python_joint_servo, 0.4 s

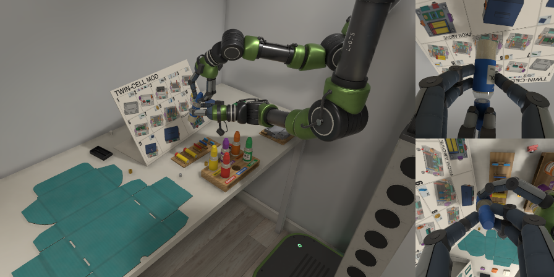R joints -43 23 76 -26 -54 -135, 571 183 1049, 15 18 -97, -98 -11 -17, 12, tips 0 -15 144, 12 16 146, -12 13 146. L joints -21 -8 79 -96 -61 0, 573 192 999, 96 2 -27, 4 98 20, 25, tips 0 21 145, 12 -21 146, -12 -21 147. Torso joints 829. Base. Camera -121 891 1545, 55 -61 -57, -73 -69 3
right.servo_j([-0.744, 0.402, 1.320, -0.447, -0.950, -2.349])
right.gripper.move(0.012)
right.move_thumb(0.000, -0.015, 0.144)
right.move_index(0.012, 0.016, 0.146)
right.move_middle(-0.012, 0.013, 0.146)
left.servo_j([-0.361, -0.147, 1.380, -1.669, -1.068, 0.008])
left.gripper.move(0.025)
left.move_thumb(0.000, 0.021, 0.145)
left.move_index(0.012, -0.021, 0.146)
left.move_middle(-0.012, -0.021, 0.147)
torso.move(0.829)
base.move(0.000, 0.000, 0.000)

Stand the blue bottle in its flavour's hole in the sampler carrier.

right.servo_j([-0.790, 0.602, 1.041, -0.674, -1.542, -1.345])
right.gripper.move(0.000)
right.move_thumb(0.000, -0.004, 0.140)
right.move_index(0.012, 0.005, 0.142)
right.move_middle(-0.012, 0.004, 0.143)
left.servo_j([-0.417, -0.104, 1.332, -1.616, -1.211, 0.021])
left.gripper.move(0.010)
left.move_thumb(0.000, 0.002, 0.137)
left.move_index(0.012, -0.006, 0.141)
left.move_middle(-0.012, -0.003, 0.140)
